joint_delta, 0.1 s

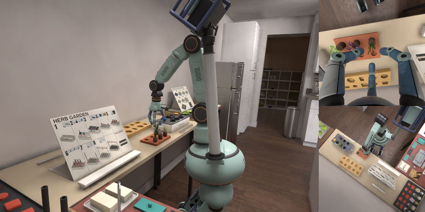R joints 17 -1 134 4 39 -56, 290 -90 143, 0 0 -100, 80 60 0, 43, tips 0 -29 147, 26 15 146, -26 15 146. Torso joints 275. Base. Camera -86 1150 517, 27 -94 -19, -96 -28 3

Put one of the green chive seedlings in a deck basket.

R500518507503476497501t500500500i501500500m500500500 B500500500
